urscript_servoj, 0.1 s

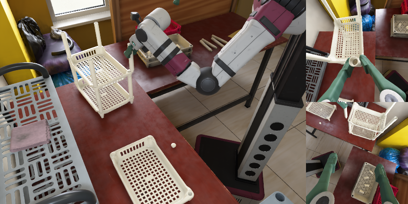R joints 41 33 106 -117 112 -15, 460 -148 394, 29 41 -86, 81 -59 -1, 100. L joints 27 23 102 -144 87 -9, 533 158 290, 56 -29 -77, -44 -90 1, 16. Torso joints 861. Camera 251 887 763, 19 -70 -69, -97 -26 0
servoj([0.7211, 0.5760, 1.8572, -2.0482, 1.9621, -0.2586]) # right
rq_move(0) # right
servoj([0.4659, 0.3984, 1.7771, -2.5153, 1.5237, -0.1593]) # left
rq_move(215) # left
set_torso([0.861])

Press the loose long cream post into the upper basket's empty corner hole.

servoj([0.7216, 0.5749, 1.8604, -2.0472, 1.9640, -0.2556]) # right
servoj([0.5094, 0.3642, 1.7139, -2.5346, 1.5089, -0.1996]) # left
rq_move(254) # left
